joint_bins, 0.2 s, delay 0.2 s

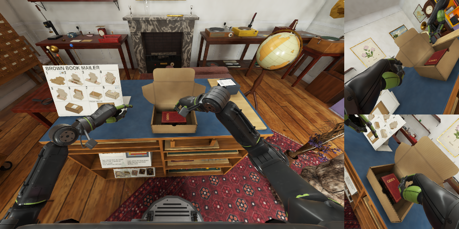R joints 45 24 -38 119 38 -92 26, 474 -54 984, 9 7 -99, 86 50 11, 0, tips 33 79 94, 28 107 124, 6 40 65, -10 38 59, -22 37 56. L joints -1 40 8 122 69 -46 -22, 475 239 974, 52 -34 -79, -65 44 -62, 0, tips 32 -78 95, 29 -109 121, 5 -40 64, -10 -38 59, -22 -37 55. Torso joints 418. Base. Head 0 47. Camera 101 1 1391, 68 0 -73, 0 -100 0

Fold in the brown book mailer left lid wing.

124 133 130 108 149 153 89 0 128 128 128 128 128 128 128 128 128 128 128 128 128 128 128 146 113 116 103 121 143 116 0 128 128 128 128 128 128 128 128 128 128 128 128 128 128 128 127 128 128 128 128 128
